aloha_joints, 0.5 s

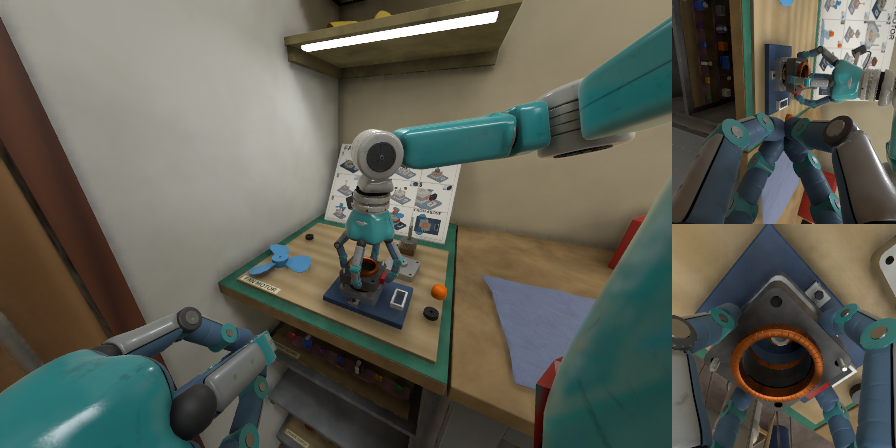R joints 32 70 -48 118 68 -83 -147, 360 -352 973, 1 -1 -100, -95 -32 -1, 74, tips 0 -45 123, 39 0 123, 0 42 123, -41 0 123. L joints 20 13 -66 134 0 -69 -114, 265 -92 1077, 46 -76 -46, 74 4 67, 3, tips 0 8 122, 7 0 122, 0 -8 123, -7 0 122. Torso joints 600. Base. Head -44 24. Camera 143 -64 1229, 66 -63 -41, -69 -72 0
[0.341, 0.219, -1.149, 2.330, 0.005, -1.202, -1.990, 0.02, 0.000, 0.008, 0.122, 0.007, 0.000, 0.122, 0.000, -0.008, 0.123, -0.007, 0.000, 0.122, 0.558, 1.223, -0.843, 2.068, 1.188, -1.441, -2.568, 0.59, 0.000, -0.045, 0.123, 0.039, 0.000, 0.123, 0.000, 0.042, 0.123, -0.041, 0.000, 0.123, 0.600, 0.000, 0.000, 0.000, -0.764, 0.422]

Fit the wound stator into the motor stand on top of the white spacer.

[0.340, 0.220, -1.150, 2.331, 0.004, -1.202, -1.990, 0.00, 0.000, 0.006, 0.121, 0.004, 0.000, 0.120, 0.000, -0.003, 0.120, -0.004, 0.000, 0.120, 0.543, 1.207, -0.858, 2.049, 1.158, -1.419, -2.573, 0.47, 0.000, -0.024, 0.119, 0.005, 0.002, 0.110, 0.000, 0.008, 0.112, -0.007, 0.002, 0.111, 0.601, 0.000, 0.000, 0.000, -0.763, 0.421]
